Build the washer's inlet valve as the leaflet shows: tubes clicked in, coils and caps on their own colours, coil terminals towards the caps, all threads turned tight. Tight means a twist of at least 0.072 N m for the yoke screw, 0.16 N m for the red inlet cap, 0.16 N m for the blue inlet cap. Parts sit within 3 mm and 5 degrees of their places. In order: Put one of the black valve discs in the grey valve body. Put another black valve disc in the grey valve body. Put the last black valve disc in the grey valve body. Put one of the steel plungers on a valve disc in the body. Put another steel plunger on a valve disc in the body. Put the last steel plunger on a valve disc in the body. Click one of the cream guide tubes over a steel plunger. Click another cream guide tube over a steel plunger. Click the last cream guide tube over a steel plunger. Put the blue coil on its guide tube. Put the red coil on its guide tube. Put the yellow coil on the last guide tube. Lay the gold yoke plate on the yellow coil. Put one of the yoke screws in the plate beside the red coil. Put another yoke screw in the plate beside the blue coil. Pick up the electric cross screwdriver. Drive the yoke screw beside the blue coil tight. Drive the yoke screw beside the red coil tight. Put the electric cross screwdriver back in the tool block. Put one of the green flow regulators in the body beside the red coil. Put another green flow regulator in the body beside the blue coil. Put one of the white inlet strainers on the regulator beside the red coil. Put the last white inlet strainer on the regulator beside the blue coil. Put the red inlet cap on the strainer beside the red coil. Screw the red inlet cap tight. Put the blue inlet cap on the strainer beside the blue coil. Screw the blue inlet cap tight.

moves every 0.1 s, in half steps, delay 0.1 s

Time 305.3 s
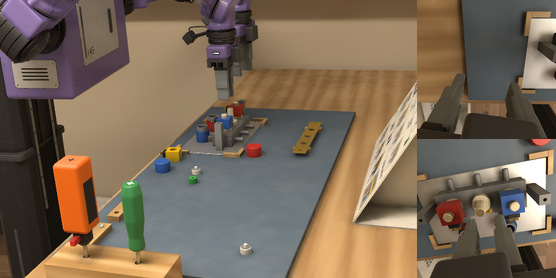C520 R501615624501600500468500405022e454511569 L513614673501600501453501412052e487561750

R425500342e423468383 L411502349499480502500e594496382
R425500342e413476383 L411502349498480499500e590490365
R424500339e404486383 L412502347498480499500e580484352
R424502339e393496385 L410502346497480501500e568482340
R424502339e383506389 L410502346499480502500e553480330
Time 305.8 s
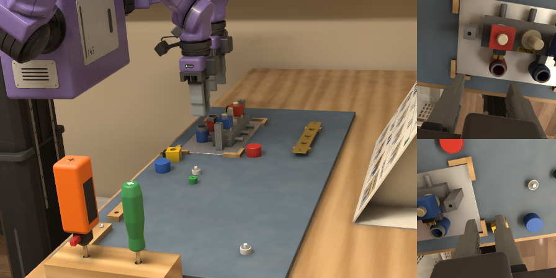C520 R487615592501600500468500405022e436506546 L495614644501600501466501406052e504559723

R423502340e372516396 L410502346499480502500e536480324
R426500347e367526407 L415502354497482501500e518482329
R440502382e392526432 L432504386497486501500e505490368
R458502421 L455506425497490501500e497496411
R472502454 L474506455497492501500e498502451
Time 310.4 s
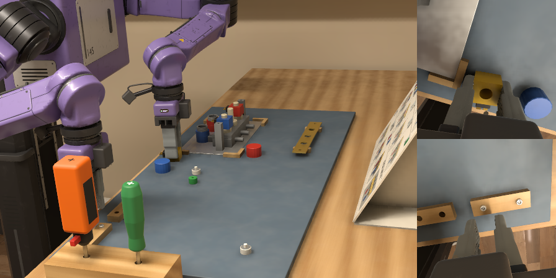C520 R441630515500600500467500405022e361596532 L472638600500600500484500401031e504570677

L502462501
L507424507e506454509
L515394517e513436525
L537384535502504501500e514436549
L557394555502508501500e517446574
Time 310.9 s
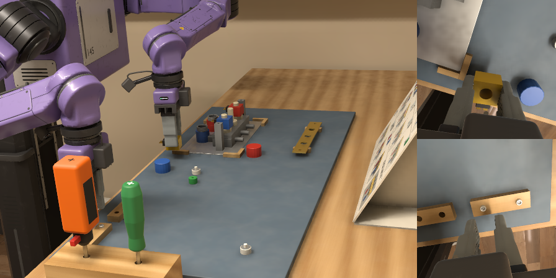C520 R441630515500600500467500405022e361596532 L474627602501600500484500401031e506561680

L584420577502512501500e515464599
L603448596502516501500e512484616
R501500503 L613474607502518501500e505502631
L614486608502518501500e498512624
L603502598502516501500e491520608
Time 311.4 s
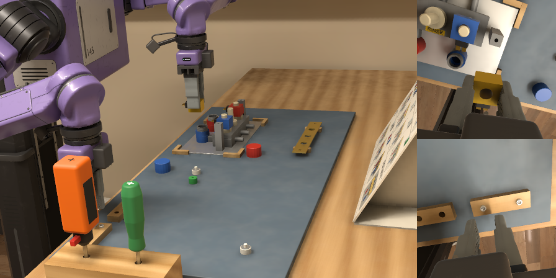C520 R441630515500600500467500405022e361596532 L491613617500600500475500403031e508558702

L587512583501514498500e489520588
L561522557e489524562
L537524535
L518518516
L507510507
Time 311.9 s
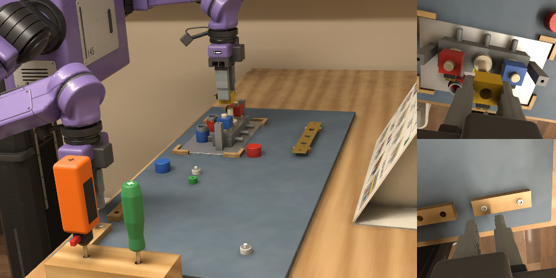C520 R441630516500600500467500405022e361596532 L505616630500600500468500405031e506562715

hold
hold
hold
L500506500
L500512500
L500522500
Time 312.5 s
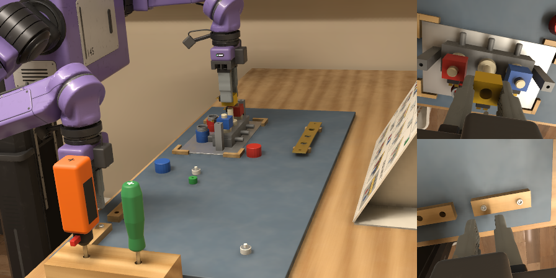C520 R441630515500600500467500405022e361596532 L506617631500600500468500405031e506562715

L500530500
L500536500
L500540500499500502500e497530501
L500540500
L500534500
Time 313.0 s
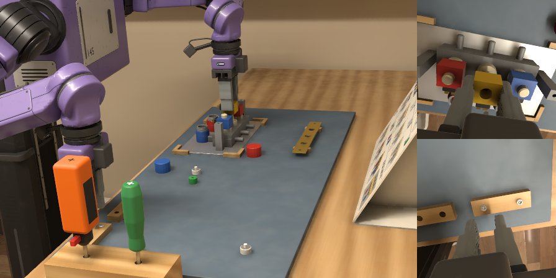C520 R441630515500600500467500405022e361596532 L506623631500600500468500405031e506565715

L499524502500500500500
hold
hold
hold
L500500500500500500510
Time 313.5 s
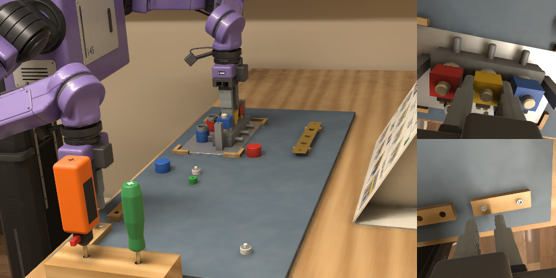C520 R441630515500600500467500405022e361596532 L506628631500600500467500405031e506568715

L500500500500500500506
L500500500
hold
L500490500
L500474500
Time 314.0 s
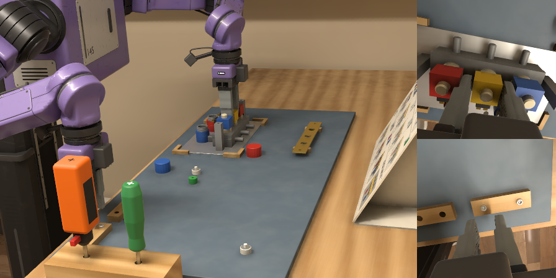C520 R441630515500600500467500405022e361596532 L506628631500600500467500405037e506568715

L508456498
L522440495e504468493
L542440489500520500511e505476489
L559450485500552500500e505496477
L576468481500586500500e505516470
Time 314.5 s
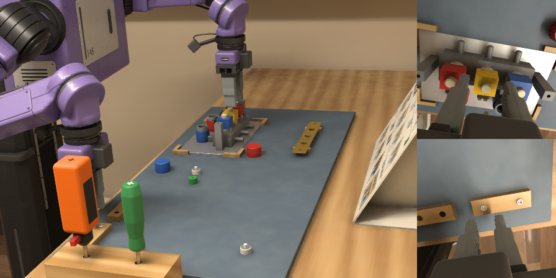C520 R441630516500600500467500405022e361596531 L511618630500600500459500409048e506564713

L592482478500608500500e505528463
L604492474500618500500e504538453
L614498473500622500500e503538443
L615504471500624500500e501538434
L612510472498624499500e499540426
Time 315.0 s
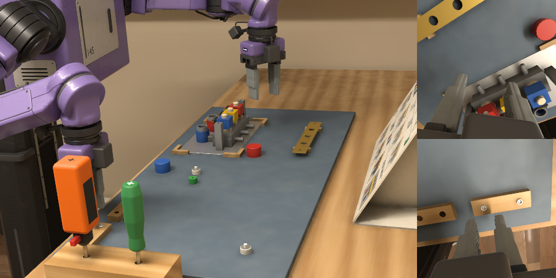C520 R441630515500600500467500405022e361596532 L531615624499600500407499464048e507570704

L603522475499616497500e494540430
L589536478499606497500e492540431
L573554482499582497500
L556574486499550497500
L537578490
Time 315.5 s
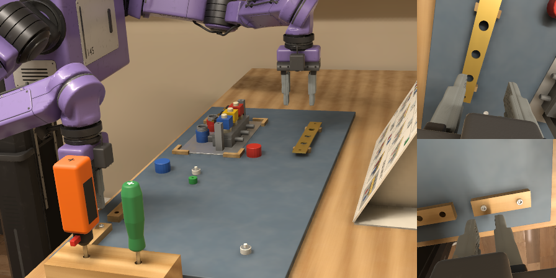C520 R441630515500600500467500405022e361596532 L548622619498600500405498530048e506577690

L522566495
L510544499
L503524499
Le496514500
hold
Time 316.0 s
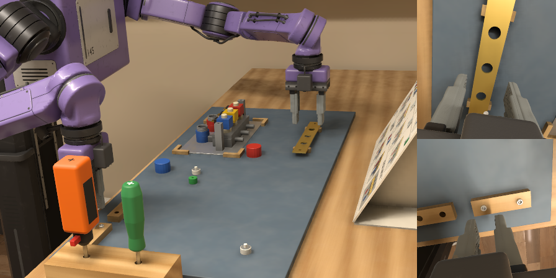C520 R441630515500600500467500405022e361596532 L551631619500600500405500533048e504580688

hold
hold
hold
L499508494
L498518489500502500500
L496530483
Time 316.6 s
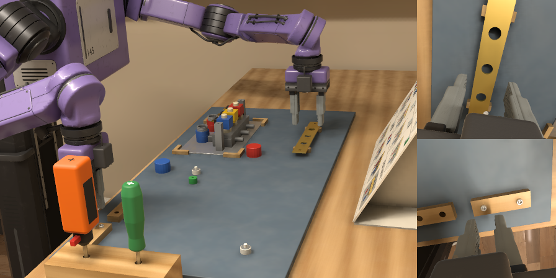C520 R441630516500600500467500405022e361596532 L551632618500600500405500532048e504582687

L496538481
L498536485
L499530490
hold
L500508500500500500460
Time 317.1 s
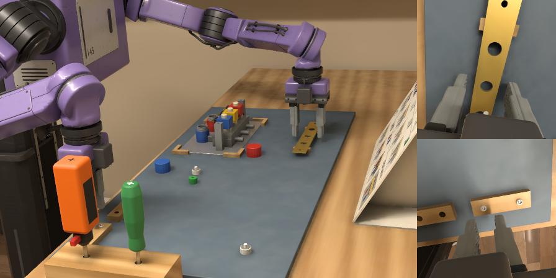C520 R441630515500600500467500405022e361596532 L550639615500600500406500533048e503583684

L499502502500500500460
L499500502500500500467
hold
L500498500
L500484500
L497460501
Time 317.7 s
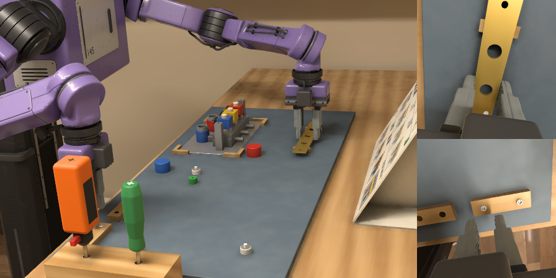C520 R441630515500600500467500405022e361596532 L550639615500600500406500533030e503583684

L491420504e511474516
L477390509e515464528
L452380517e516464546
L422392526e515464566
L389424537e510476585
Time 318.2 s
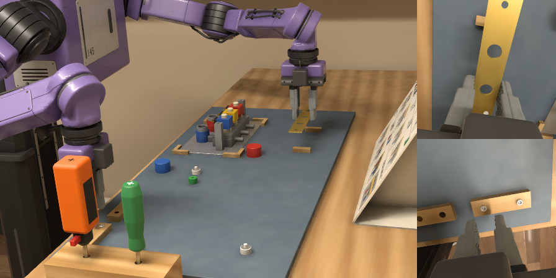C520 R441630515500600500467500405022e361596532 L546622617500600500406500533030e506577691

L364456547e504486595
L349482551e498494593
L348496553e493496586
L360508549e491498570
L382518541e491502556
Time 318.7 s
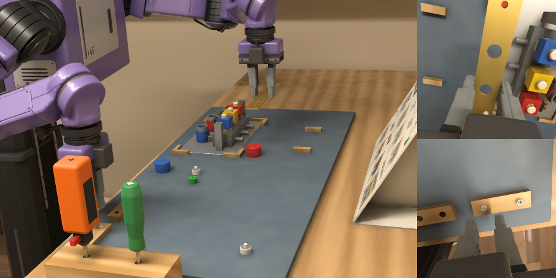C520 R441630516500600500467500405022e361596532 L520615626501600499406501533030e506576709

L415526529e491508537
L449528517e492514523
L476520508
hold
hold
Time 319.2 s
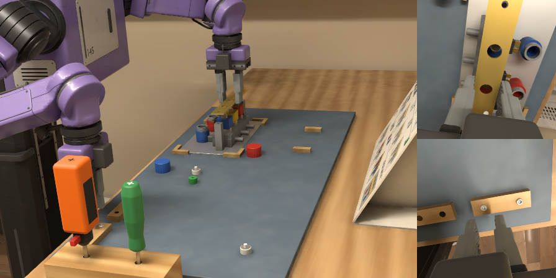C520 R441630515500600500467500405022e361596532 L506619631500600500406500533030e504577714

hold
hold
L499506502500498500500
L500512500
L500518500
L500520500
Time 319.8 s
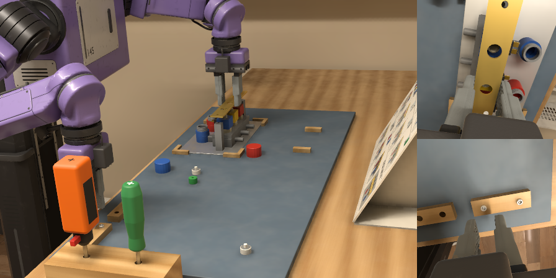C520 R441630515500600500467500405022e361596532 L506621631500600500405500532030e504578714

L500520500
L500518500
L500512500498500499500
hold
hold
